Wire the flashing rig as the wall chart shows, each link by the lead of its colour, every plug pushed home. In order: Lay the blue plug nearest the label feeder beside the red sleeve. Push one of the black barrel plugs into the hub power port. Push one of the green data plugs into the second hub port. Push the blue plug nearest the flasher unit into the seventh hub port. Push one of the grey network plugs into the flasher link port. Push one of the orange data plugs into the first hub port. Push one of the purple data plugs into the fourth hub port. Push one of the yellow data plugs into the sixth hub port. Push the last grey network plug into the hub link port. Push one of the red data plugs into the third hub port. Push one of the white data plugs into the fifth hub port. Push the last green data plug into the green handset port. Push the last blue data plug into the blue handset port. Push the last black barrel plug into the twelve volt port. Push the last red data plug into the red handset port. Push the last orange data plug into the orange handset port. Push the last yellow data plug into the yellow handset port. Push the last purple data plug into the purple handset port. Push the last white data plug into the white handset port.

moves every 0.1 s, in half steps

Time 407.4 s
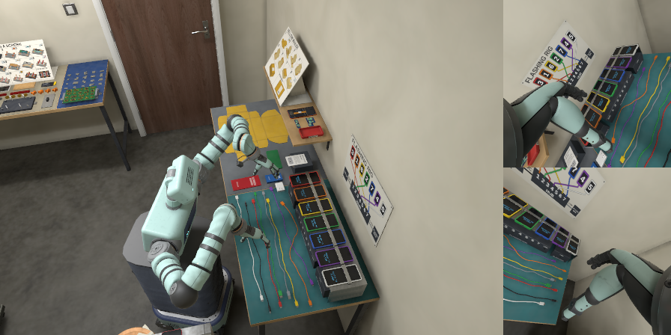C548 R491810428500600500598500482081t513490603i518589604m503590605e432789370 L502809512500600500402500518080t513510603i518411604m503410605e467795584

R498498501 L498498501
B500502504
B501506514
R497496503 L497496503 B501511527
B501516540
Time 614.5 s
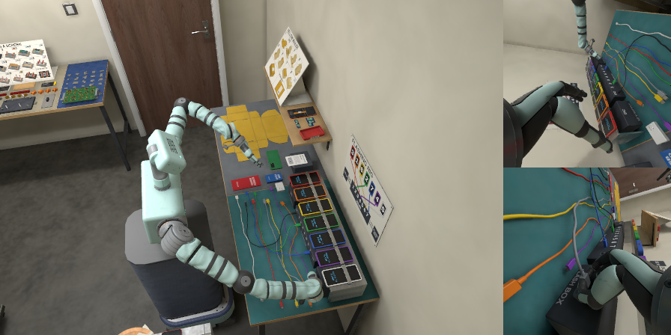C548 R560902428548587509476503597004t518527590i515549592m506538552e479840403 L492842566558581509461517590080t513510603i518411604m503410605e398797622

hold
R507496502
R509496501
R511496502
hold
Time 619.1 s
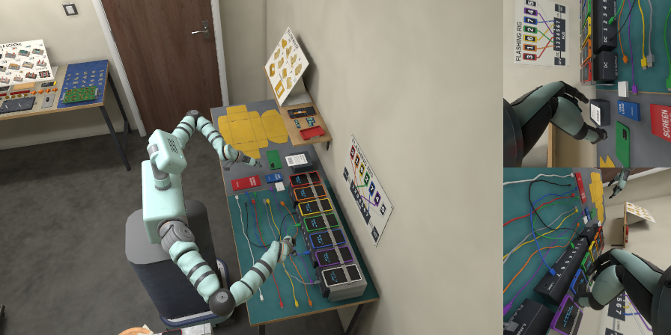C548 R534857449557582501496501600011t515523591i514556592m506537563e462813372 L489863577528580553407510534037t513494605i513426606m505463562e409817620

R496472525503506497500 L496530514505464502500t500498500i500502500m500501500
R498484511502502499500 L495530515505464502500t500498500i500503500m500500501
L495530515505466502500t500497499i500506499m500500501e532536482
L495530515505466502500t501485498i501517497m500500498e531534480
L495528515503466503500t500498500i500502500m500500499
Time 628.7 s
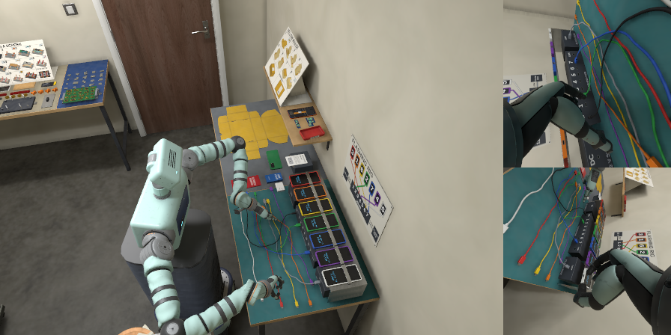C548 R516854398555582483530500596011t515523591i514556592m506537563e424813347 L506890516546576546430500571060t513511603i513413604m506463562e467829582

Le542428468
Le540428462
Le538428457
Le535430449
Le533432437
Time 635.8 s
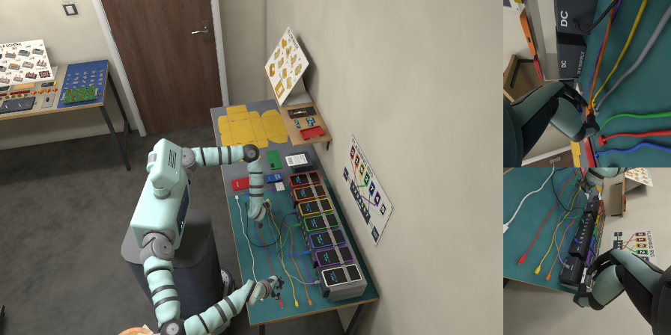C548 R516855398555582483530500596011t515523591i514556592m506537563e424812347 L499901537470578555414502450005t515473591i515449592m506462553e484812551

L502478482501536502500
L502478482499536503500
L502478482498536501500
L502480482498536501500
L503482480501536502500
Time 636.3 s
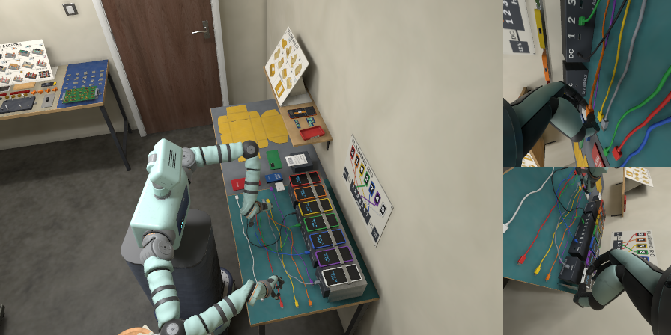C548 R516855398555582483530500596011t515523591i514556592m506537563e424812347 L501896531490578562402501483005t515473591i515449592m506462553e484809554

L507484478500536500500
L509488478500536500500
L509490478500536500500
L509492478500536500500
L511492477498536501500
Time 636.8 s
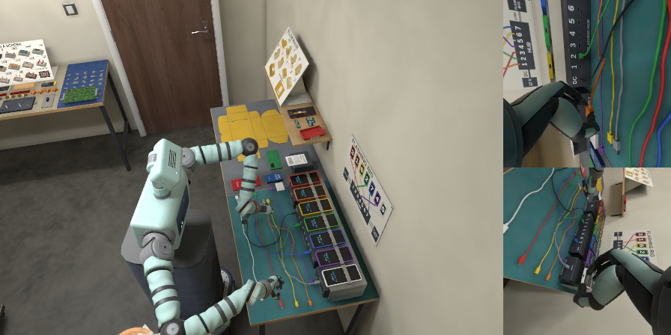C548 R516855398555582483530500596011t515523591i514556592m506537563e424812347 L505893524511577562402500518005t515473591i515449592m506462553e483808557

L511492477498536501500
L511494477500536500500
L513494478500536500500
L516492479499536498500e497484510
L517494481497536499500e496480508
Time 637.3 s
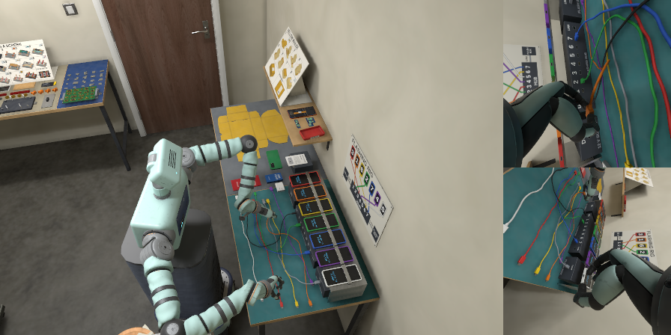C548 R516855398555582483530500596011t515523591i514556592m506537563e424812347 L510892517532577555414500550005t515473591i515449592m506462553e482806559

L522494484498536501500
L528494488500536500500
L533496492500536500500
L537496495498536501500
L537498497498536501500
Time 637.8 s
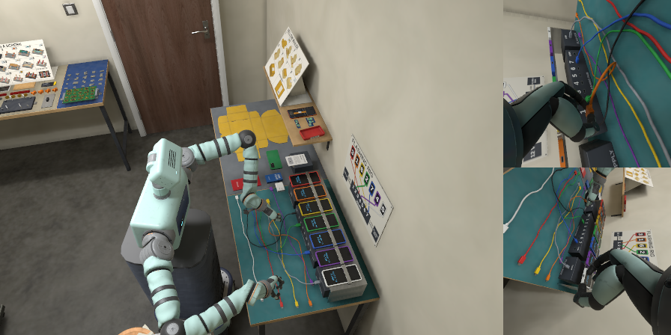C548 R516855398555582483530500596011t515523591i514556592m506537563e424812347 L519891513548578541436500577005t515473591i515449592m506462553e480800563

L539500497500538500500
L541502496499536498500e491510522
L544506497499534496500e493518522
L545514501499534496500e496520512
L541520502501532496500
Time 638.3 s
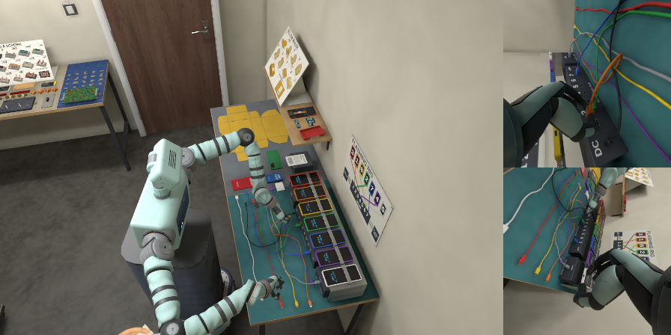C548 R516855398555582483530500596011t515523591i514556592m506537563e424812347 L531894512561576522466500594005t515473591i515449592m506462553e479802567

L537524502501524496500
L529524503499516496500
L520518503499510498500
L512514504499506498500
L506508504
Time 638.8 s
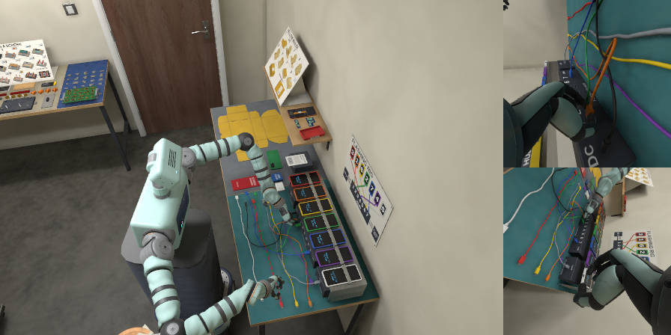C548 R516855398555582483530500596011t515523591i514556592m506537563e424812347 L539900512565575513481500598005t515473591i515449592m506462553e478811569

L503502501
L498500501
hold
hold
hold
L501498502501502504500
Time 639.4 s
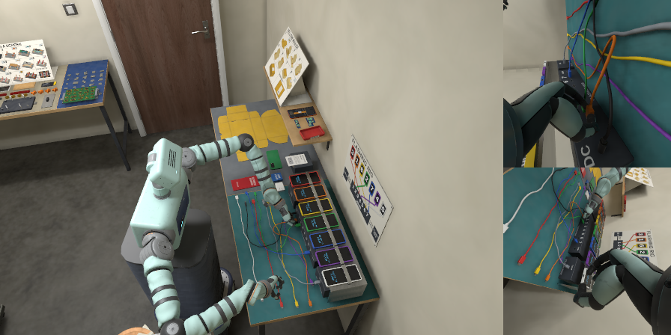C548 R516855398555582483530500596011t515523591i514556592m506537563e424812347 L540901512566574513481500598005t515473591i515449592m506462553e478813569

L503498503503504508500
L503498503
L506498504
L508498504500500500500
L508498506502500499500
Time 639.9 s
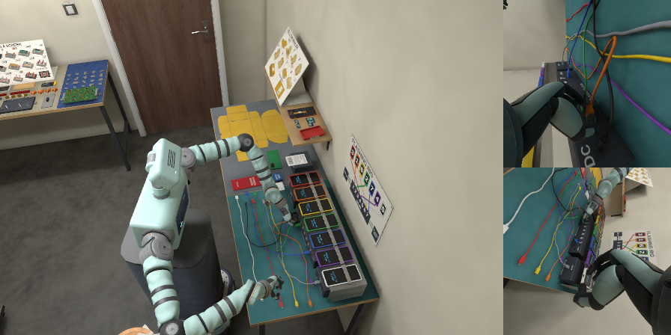C548 R515854398555582483530500596011t515523591i514556592m506537563e424812347 L540901512563576512484498599005t515473591i515449592m506462553e478812568

L510498505502500499500
L512500504
hold
L511500507500498500500
hold
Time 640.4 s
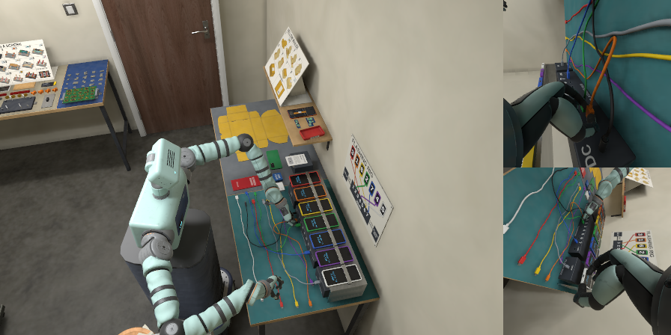C548 R515854398555582483530500596011t515523591i514556592m506537563e424812347 L540901512563576511485498599005t515473591i515450592m506462553e478812568

hold
L508500504
L503500503
L499498503500496500500
L496498501
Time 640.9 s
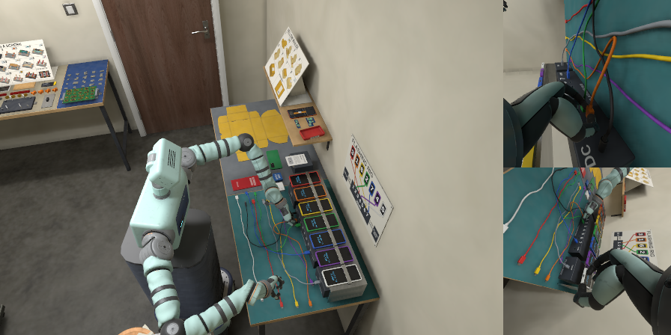C548 R516855398555582483530500596011t515523591i514556592m506537563e424812347 L540901512563576512484498599005t515473591i515449592m506462553e478812568

L496498501498496501500
hold
hold
hold
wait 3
L499498503502500499500
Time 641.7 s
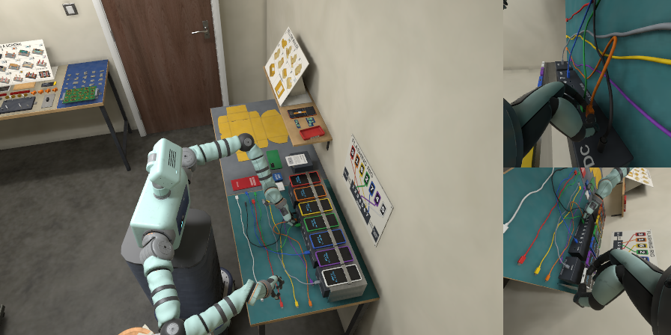C548 R516855398555582483530500596011t515523591i514556592m506537563e424812347 L540901512563577512483498598005t515473591i515449592m506462553e478812568

L501498502504500499500
L503498501
L505498502
L507498502500500500500
L510498503
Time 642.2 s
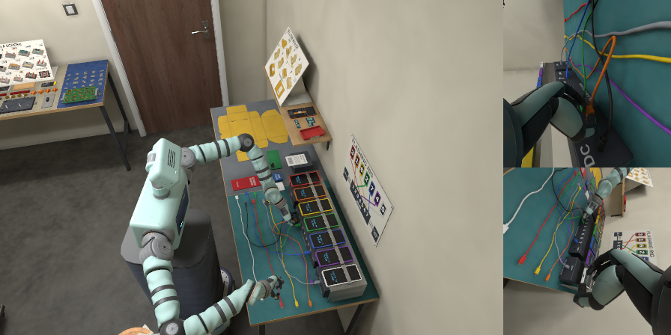C548 R515854398555582483530500596011t515523591i514556592m506537563e424812347 L540901512563576513483497599005t515474591i515450592m506462553e478811567

L512498504500500500500
L512498504500500500500
L512498504
hold
hold
L508500504
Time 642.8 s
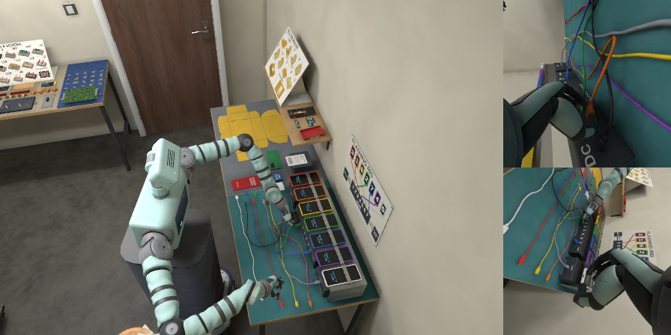C548 R515854398555582483530500596011t515523591i514556592m506537563e424813347 L540901512563577512485497599005t515474591i515450592m506462553e478812568

L503500503
L499498503
L496498501500496500500
hold
hold
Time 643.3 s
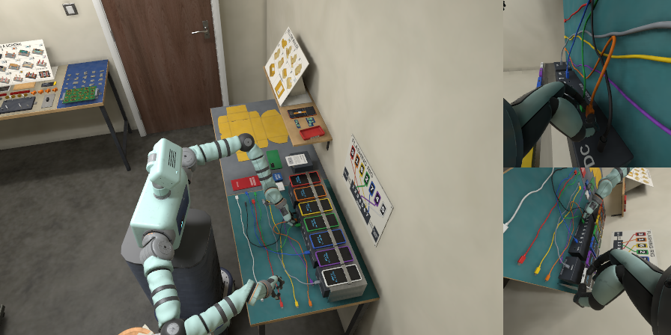C548 R516855398555582483530500596011t515523591i514556592m506537563e424812347 L540901512563576513484497599005t515473591i515450592m506462553e478811568

hold
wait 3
L500496500
L503496501
L504498501
L507498502
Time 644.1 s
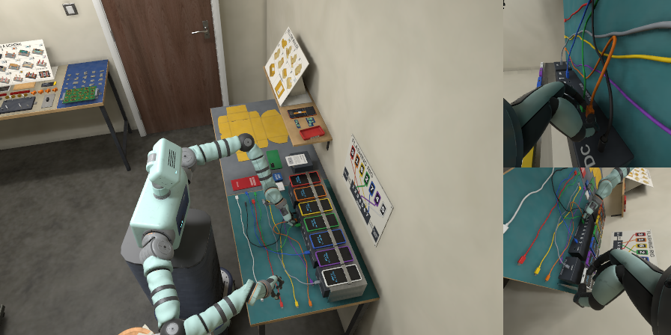C548 R515854398555582483530500596011t515523591i514556592m506537563e424812347 L540901512563576513483497599005t515474591i515450592m506462553e478811568

L510498503
L510498503500500500500
L512498504
hold
hold
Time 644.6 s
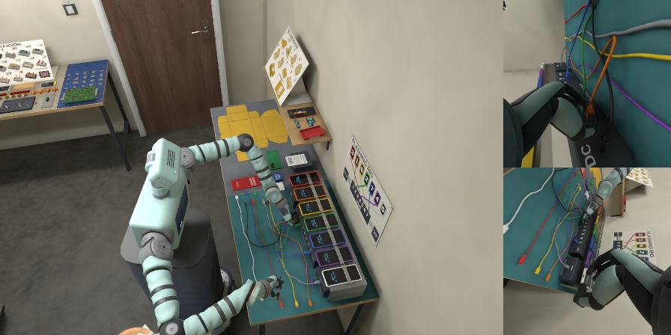C548 R515854398555582483530500596011t515523591i514556592m506537563e424812347 L540901512563577512485497599005t515474591i515450592m506462553e478812568

hold
L508498504
L503498503
L498500501500496500500
L496498499
hold
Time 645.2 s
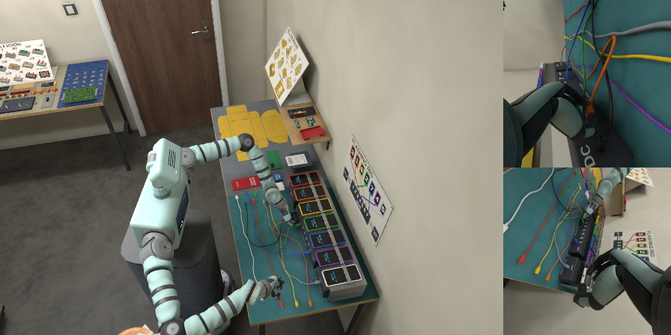C548 R516855398555582483530500596011t515523591i514556592m506537563e424812347 L540901512563576513484497599005t515474591i515450592m506462553e478811568

L498498501500498500500
hold
hold
hold
L501496502503500501500
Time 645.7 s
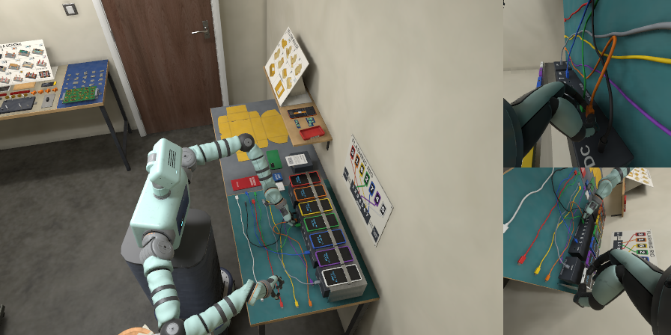C548 R516854398555582483530500596011t515523591i514556592m506537563e424812347 L540901512563576513483497598005t515473591i515450592m506462553e478811567

hold
L503498503
L506498504
L508498504
L510498505499500498500
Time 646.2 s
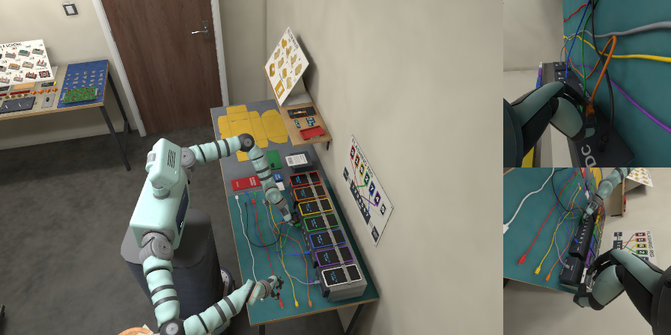C548 R515854398555582483530500596011t515523591i514556592m506537563e424812347 L540901512563577514484496599005t515474591i515450592m506462553e479811567

hold
L510498505
hold
L510498505
L510498505500498500500
hold
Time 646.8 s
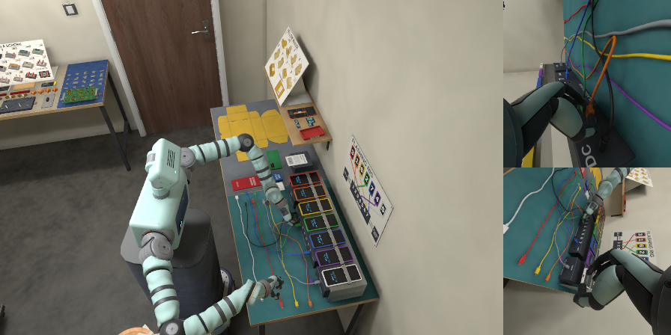C548 R515854398555582483530500596011t515523591i514556592m506537563e424812347 L540901512563577513485496599005t515474591i515450592m506462553e478812567

hold
L506498504
L503498503500496500500
L499498503e507490489
L496498501500496500500e507490489
L496498501e504496492
